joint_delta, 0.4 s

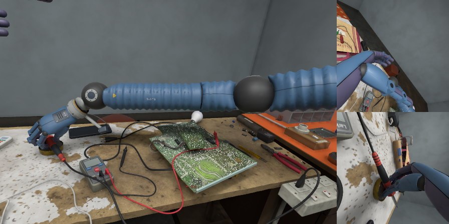R joints 69 13 -67 44 -98 35 106, 1073 -51 786, 59 -7 -80, 19 98 5, 23, tips 15 21 145, 23 55 143, 6 63 142, -11 59 138. L joints 50 17 -15 92 67 -63 73, 874 74 1173, 1 -100 -8, -97 -3 25, 116, tips 15 27 139, 23 -111 142, 6 -111 142, -11 -111 137. Torso joints 369. Camera 501 265 1152, 39 -84 -37, -89 -45 10

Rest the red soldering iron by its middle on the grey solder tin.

R499499500497501499498486t501528499i497485494m500493498r501493498
